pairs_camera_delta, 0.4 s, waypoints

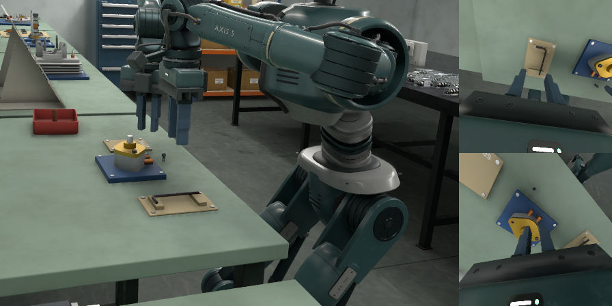R -172 -60 1258, -7 96 29, 96 14 -23, 18. L -91 -33 1054, -6 96 29, -37 -29 88, 38. Base. Camera 417, 7 -96 -29

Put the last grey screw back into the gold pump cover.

R: position x=+19 y=-5 z=+41 rotation rx=+3.6 ry=-46.6 rz=-14.3 | L: position x=+0 y=+0 z=+0 | base forward=+0 left=+0 turn_left=+0.0
